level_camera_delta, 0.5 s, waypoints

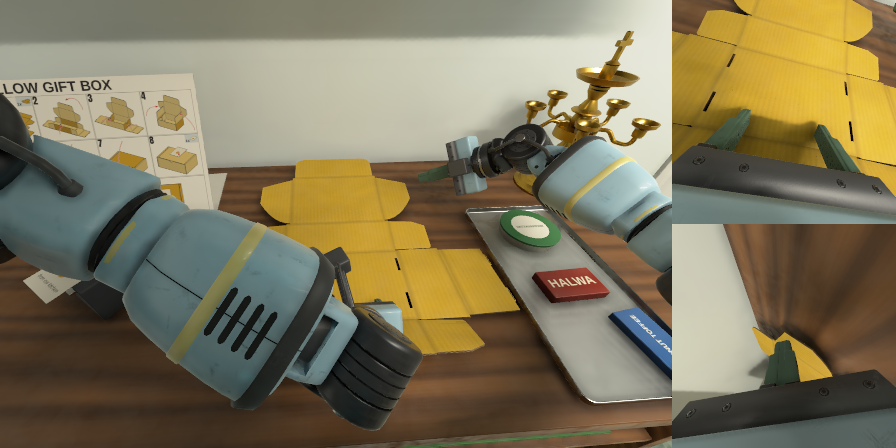R 206 364 579, -66 57 48, 23 77 -59, 0. L 17 399 255, -5 70 71, 100 1 6, 90. Base. Head -8 41. Camera 428, 0 66 75, 100 0 0

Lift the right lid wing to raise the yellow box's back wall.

R496538509501501501500 L500521499510500501500 B500500500
